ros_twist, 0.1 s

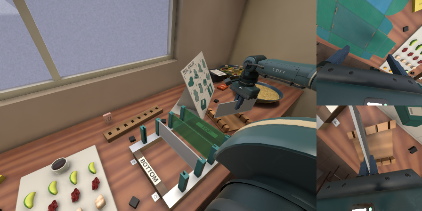R 285 -666 109, 0 0 -100, 94 -35 0, 4. L 341 418 216, 0 0 -100, 30 -95 0, 110. Base. Camera 99 -52 491, 65 -48 -59, -60 -80 0

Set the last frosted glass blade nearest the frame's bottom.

right_twist: {linear: {x: 0.005, y: 0.101, z: 0.196}, angular: {x: 0.00, y: -0.01, z: -0.29}}
right_gripper: {position: 0.000}
left_twist: {linear: {x: 0.000, y: 0.000, z: 0.000}, angular: {x: 0.00, y: 0.00, z: 0.00}}
left_gripper: {position: 0.110}
cmd_vel: {linear: {x: 0.000, y: 0.000}, angular: {z: 0.00}}
